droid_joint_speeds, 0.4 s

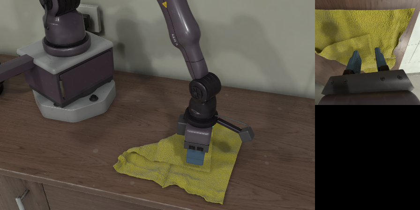R joints -3 53 -4 94 6 33 -31, 441 2 852, -1 0 -100, 45 -89 0, 38. Camera 700 -470 1392, -50 62 -61, 77 64 2

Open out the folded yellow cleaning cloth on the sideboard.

[0.00, 0.01, 0.00, -0.01, 0.00, 0.00, 0.01, 0.63]
